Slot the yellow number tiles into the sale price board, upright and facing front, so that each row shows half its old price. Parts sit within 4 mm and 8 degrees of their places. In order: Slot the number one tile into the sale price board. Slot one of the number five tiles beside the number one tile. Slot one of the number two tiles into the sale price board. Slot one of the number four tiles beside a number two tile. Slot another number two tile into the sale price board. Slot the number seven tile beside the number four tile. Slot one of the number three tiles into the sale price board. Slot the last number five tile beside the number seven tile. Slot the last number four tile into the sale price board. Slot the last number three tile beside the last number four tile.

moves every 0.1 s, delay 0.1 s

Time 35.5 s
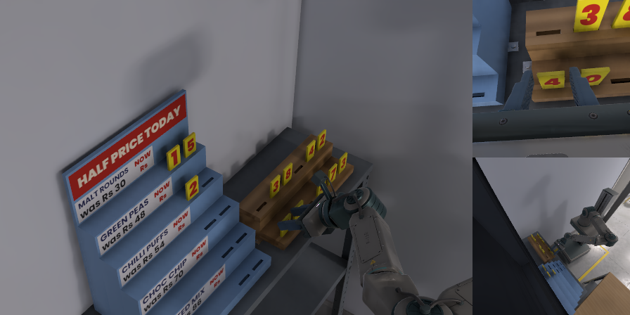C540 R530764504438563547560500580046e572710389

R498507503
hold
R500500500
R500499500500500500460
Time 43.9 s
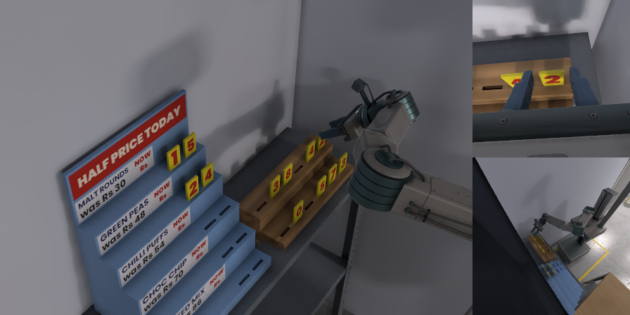C540 R560748568438563546559500580046e566692460

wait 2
R498504501
R496509503500501500500
R493515505
R492517506
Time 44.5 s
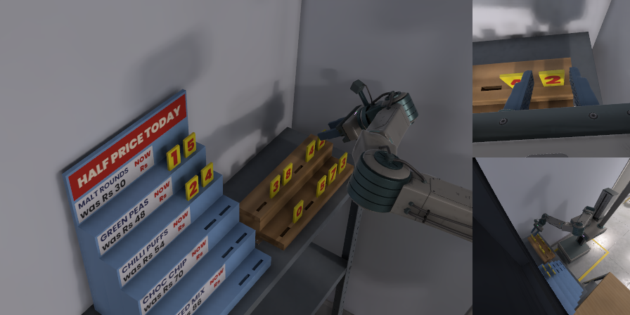C540 R559749569438563546560500580046e566693461

R493515505
R495512504
R497507502
hold
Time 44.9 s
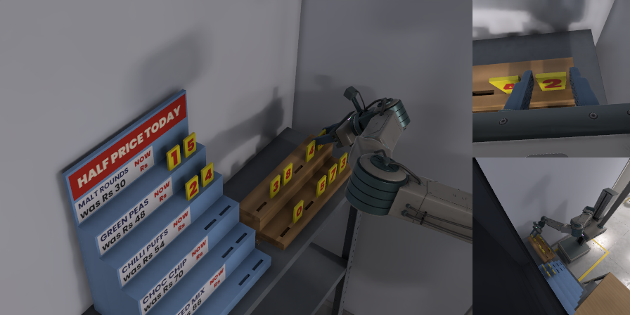C540 R556755571438563546560500580046e565697462

hold
R500499500500500500460
R500499501500500500460
R500500501500500500462
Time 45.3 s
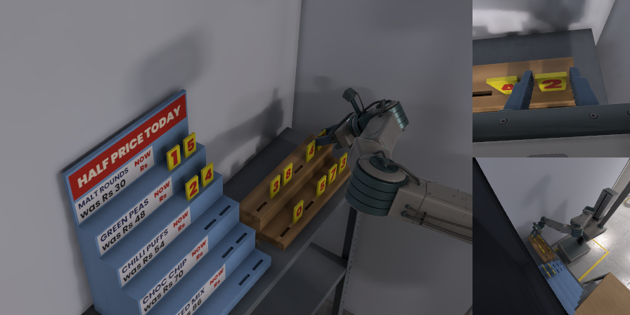C540 R556756571438563547560500580038e565697462

R500500500
hold
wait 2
R501492500
R500482500e500493496
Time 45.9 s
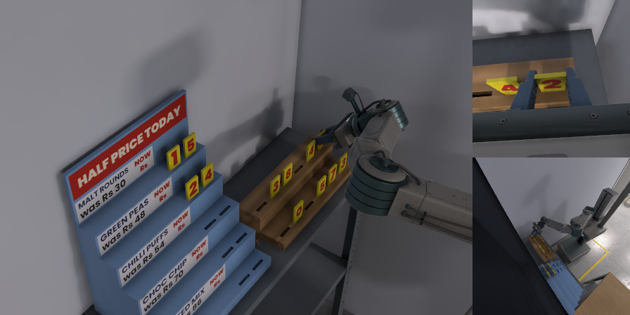C540 R556756571438563547560500580035e565697462

R499468499
R497459496
R492452488
R485453479e501474471
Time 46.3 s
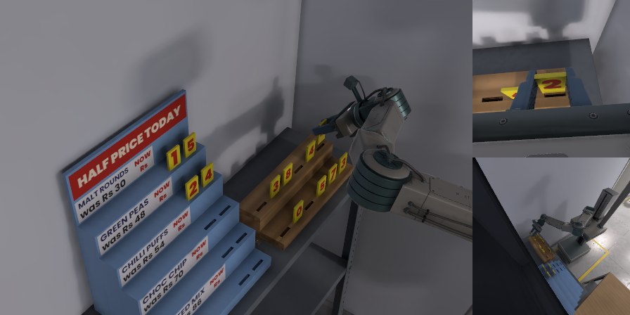C540 R555745571438563547560500580035e566691460

R476463468e498482460
R469475460e497489452
R465486455e498493449
R465493454e500497449
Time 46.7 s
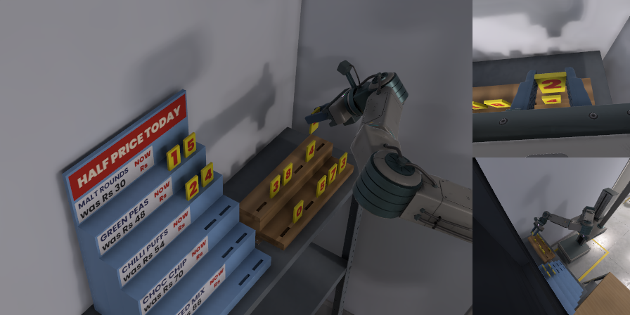C540 R547729559438563547560500580035e566683445

R465496454e501501450
R465496453
R464496453
R464496453e508502455
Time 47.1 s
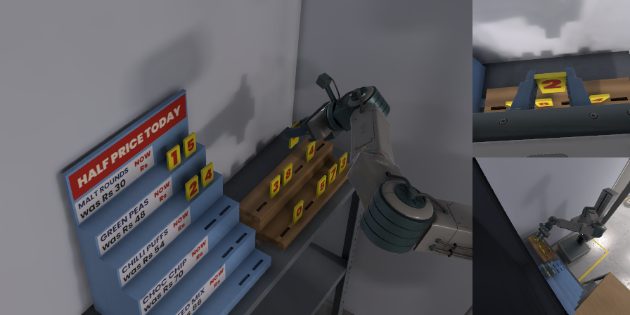C540 R532727541438563547560500580035e566682425

R464496454e509504457
R465496453e510506460
R464496453
R464497454
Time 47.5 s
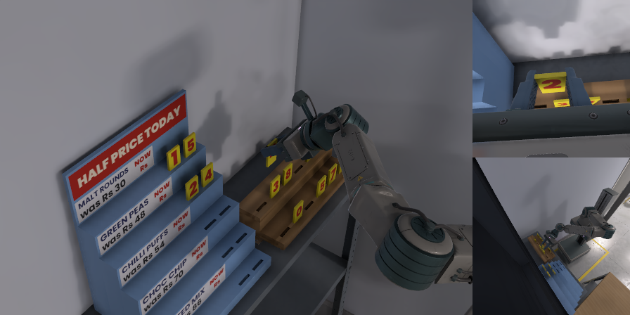C540 R517725522438563547560500580035e569683407

R463498454e511505471
R464499454e510508473
R463500454e509510476
R463500455e508510480
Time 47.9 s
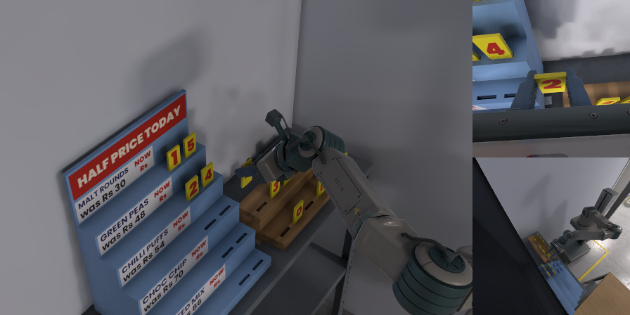C540 R502724503438563547560500580035e574686395

R465501458e506510484
R469501463e504510488
R477501472e502509492
R484501481
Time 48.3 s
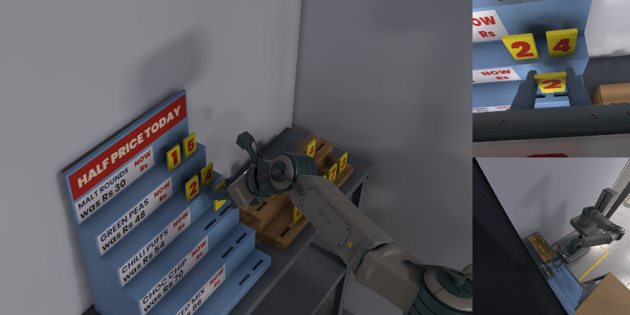C540 R488725486438563547560500580035e576690387

R492500491
hold
hold
hold
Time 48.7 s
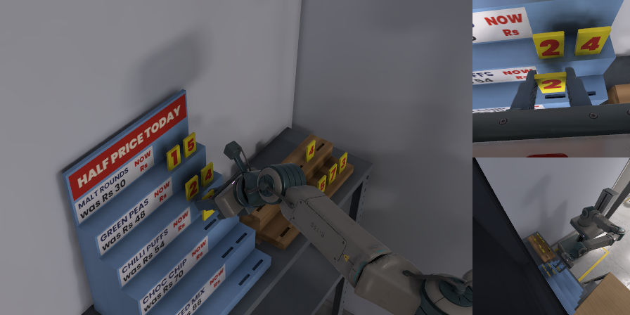C540 R483725481438563547560500580035e577691386

hold
R501505500
R502510499
R503513499
R502511500
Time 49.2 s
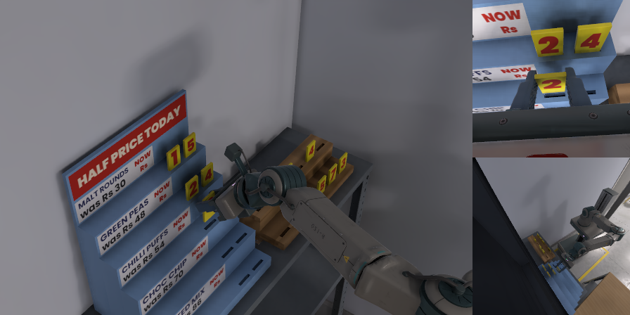C540 R484727481438563547560500580035e577692386

R501510500
R500509500
R500509500
R500510500
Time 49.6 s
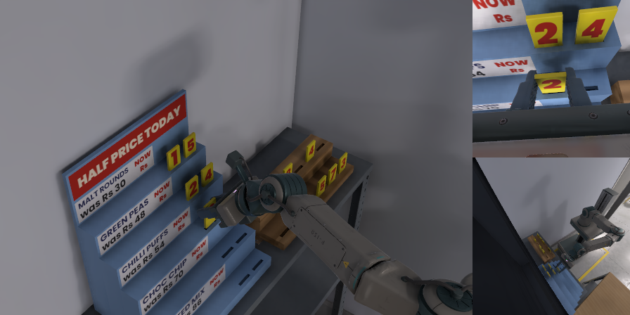C540 R484731481438563547560500580035e577694385

R500511500
R500511500
hold
hold
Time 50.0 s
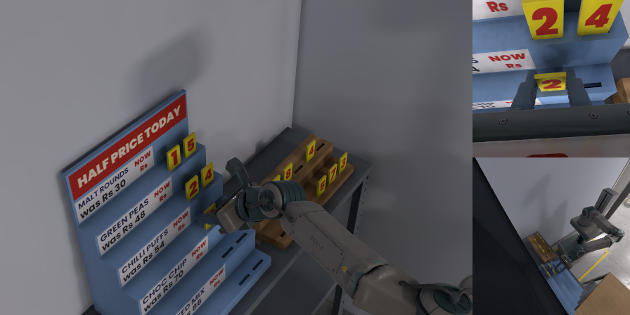C540 R484735481438563547560500580035e576696385

R500500500
hold
hold
R501500500500500500510
R501500500500500500506
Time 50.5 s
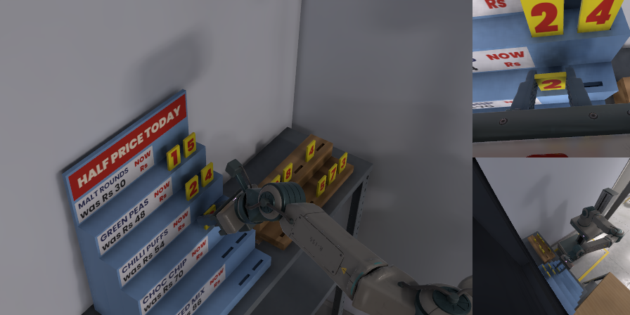C540 R484736481438563547560500580036e576696385

hold
hold
hold
hold
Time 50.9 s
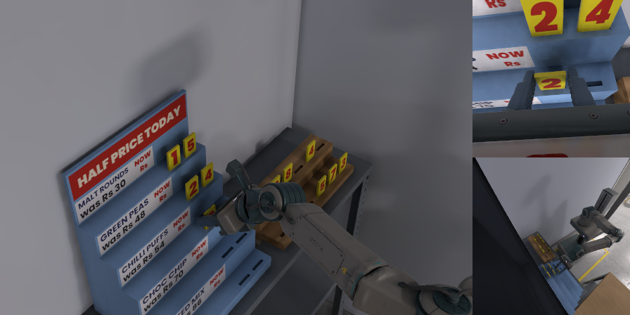C540 R484736481438563547560500580041e576696385

R505497496
R512494492500500500505e508498489
R524490488e515494481
R534490490e518491479
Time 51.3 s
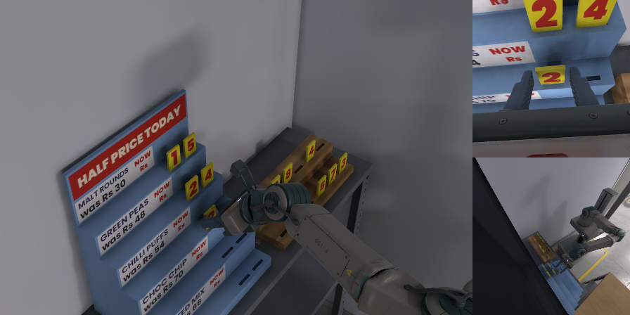C540 R487735479438563547560500580046e578695383

R541496504e514491485
R544505521500500499500e504496497
R543512534e495501506
R541513538e489505512
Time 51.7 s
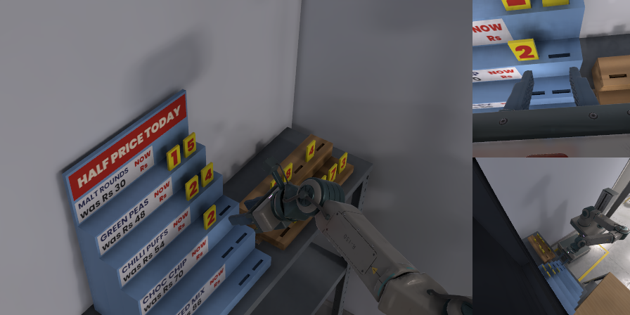C540 R504734482438563547560500580046e583693377

R541513538e486506516
R541514538e485506518
R541514537e483507524
R541513537e482508526
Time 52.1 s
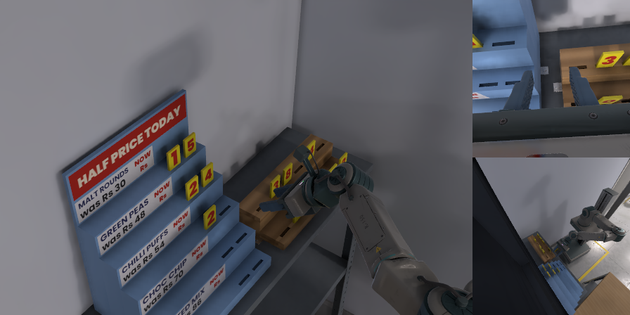C540 R520740497438563547560500580046e578695383

R541513538e480509532
R541513538e480508535
R541513538e480507539
R540514537e481508542
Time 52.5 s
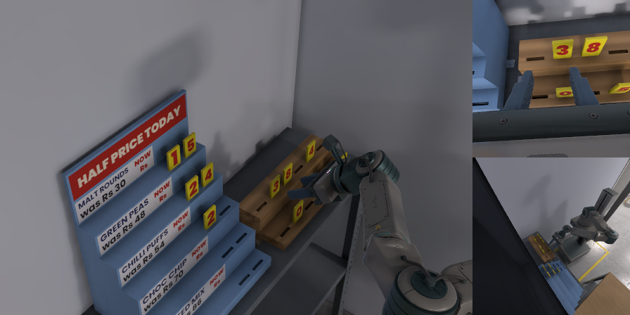C540 R537745512438563547560500580046e571698395

R539514538e482508548
R538515540e483511552
R536516542e485512556
R533517543e489511559
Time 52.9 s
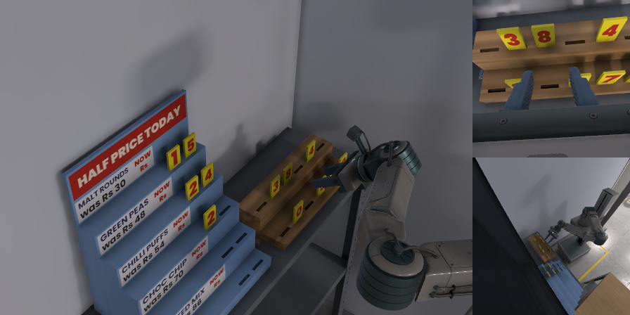C540 R553751527438564547560500580046e563702413

R527517541e493512556
R522516537e496514548
R515512528
R510509519
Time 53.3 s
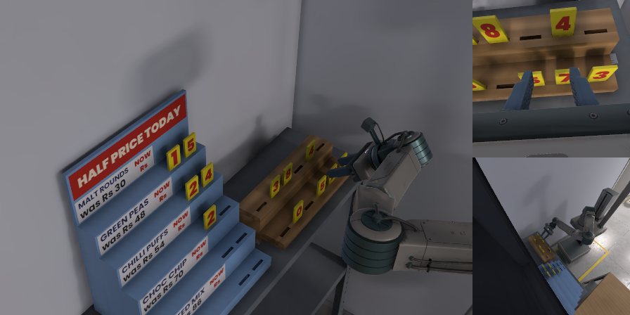C540 R564758543438564546560500580046e560707436

R504504510
hold
hold
hold
R498504502
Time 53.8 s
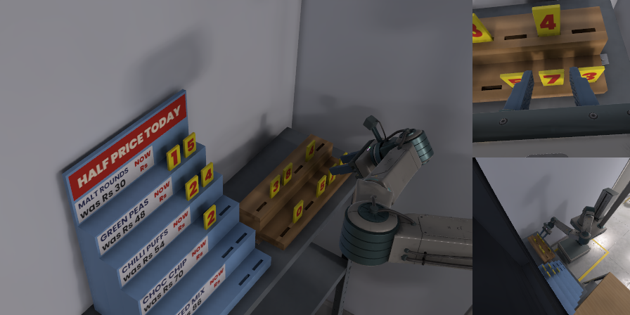C540 R566759547438564546560500580046e560709442

R496509503
R494514505
R493515506
R493514505
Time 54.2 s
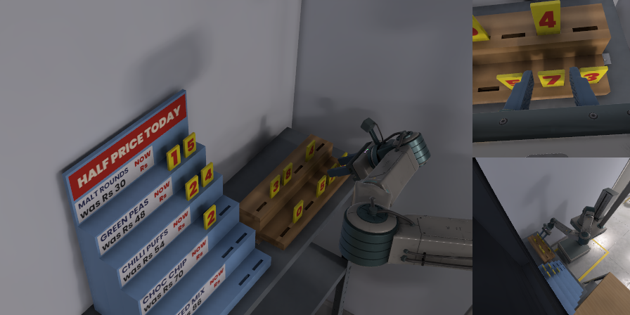C540 R564762548438564546560500580046e560710443

R494512504
hold
R499502501
hold
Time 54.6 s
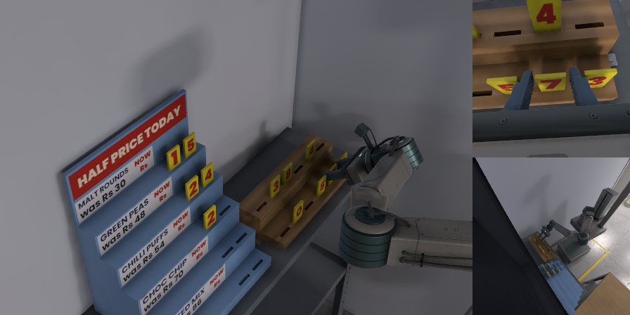C540 R562767550438564546560500580046e560713444

R500500500500500500460
R500500500500500500460
R500500500500500500465
hold
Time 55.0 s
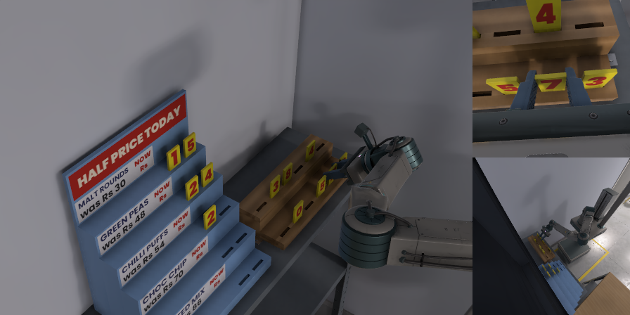C540 R562767550438564546560500580035e560713444

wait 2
R500493500
R500484500
R500472499
R498462498e501480495
R493455494e501474486
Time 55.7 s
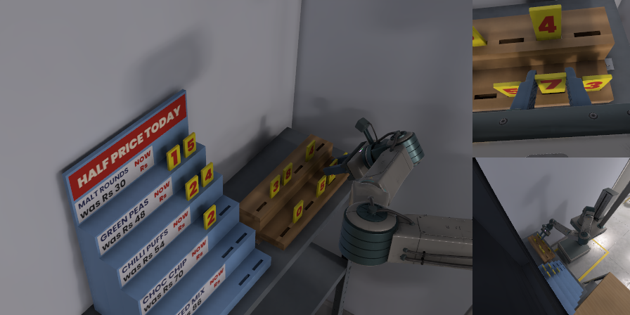C540 R562761550438564547560500580035e560709443

R487452489e502472479
R478455482e503474470
R471462476e504480463
R465471471e505487458
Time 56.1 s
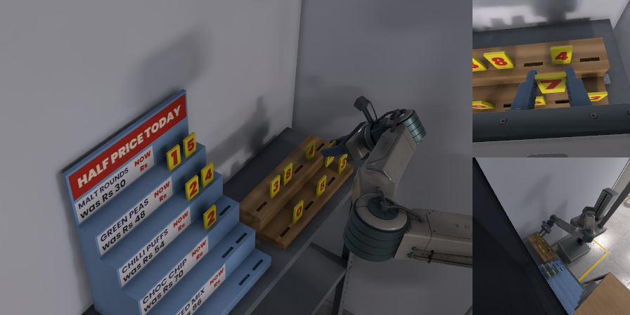C540 R557743545439564547560500580035e561699436

R462477468e506493456
R460482466
R459484466
R459485466e510498464
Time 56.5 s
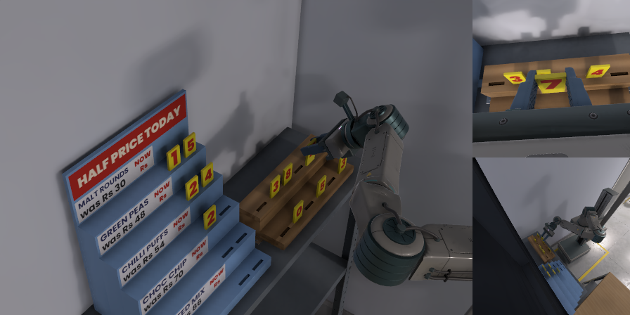C540 R541733533439564547560500580035e563695418

R459486466e510501467
R459488465e511500469
R459489465e511500472
R459491465e510502475
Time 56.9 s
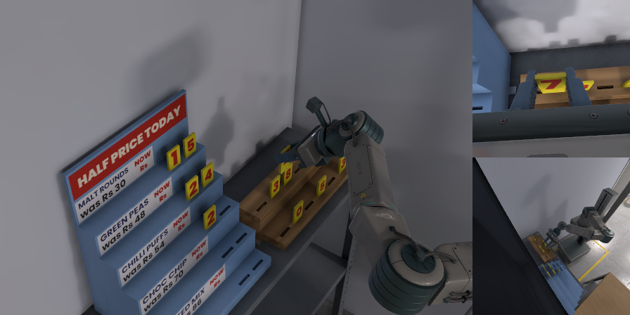C540 R524727519439564546560500580035e568694404

R458494465e509504478
R458496464e508506480
R459498464e507507483
R462499467e506507486
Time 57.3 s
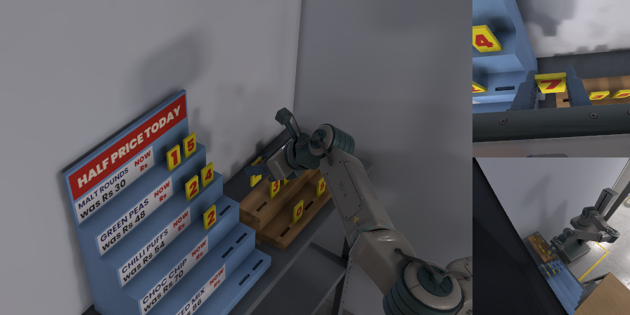C540 R507725505439564547560500580035e571695394

R467501471e504508490
R475501478
R483500486
R492500493
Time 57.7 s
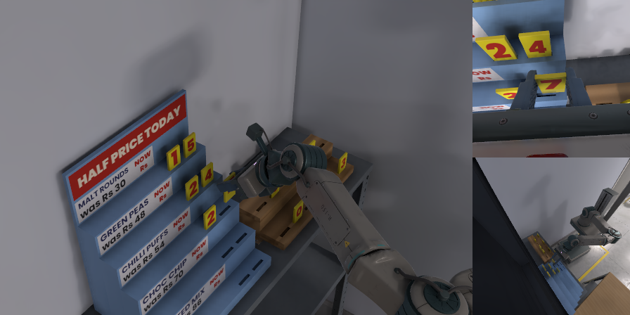C540 R494724494439563547560499580035e573698390

hold
hold
hold
hold
R501505500
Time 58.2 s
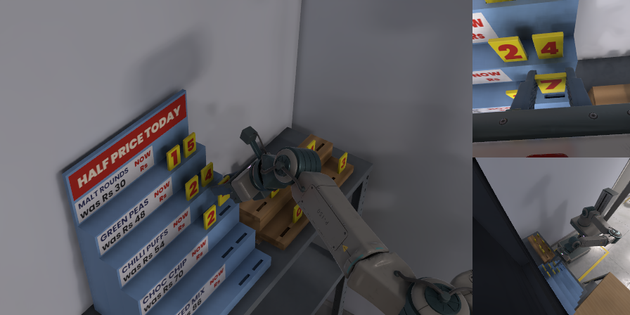C540 R491725492438563547560500580035e573698389

R502511499
R502514499
R501512500
R501510500
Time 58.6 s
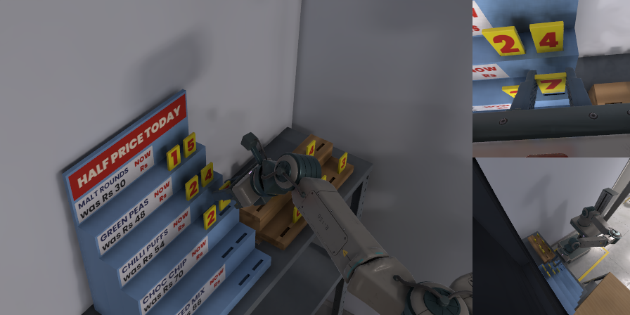C540 R492729492438563547560500580035e574700389

R500509500
R500509500
R500510501e499508500
R500511501e498510501
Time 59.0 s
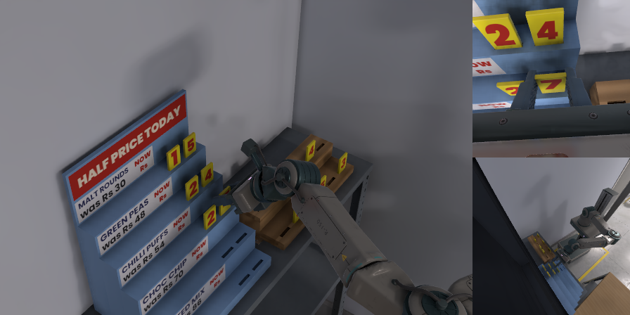C540 R492732492438563547560500580035e573702388

R500511500
R500507500
hold
hold
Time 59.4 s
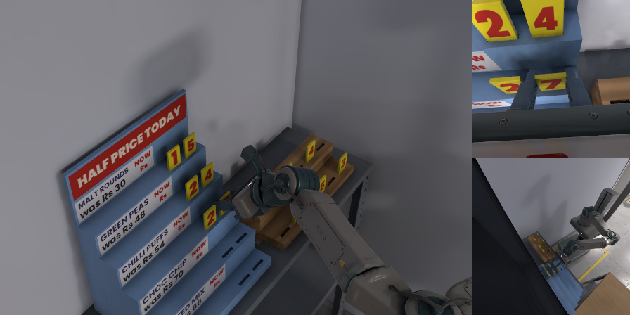C540 R492736492438563547560500580035e573705388

R500500500499500500510
R500500500499500500506
hold
hold
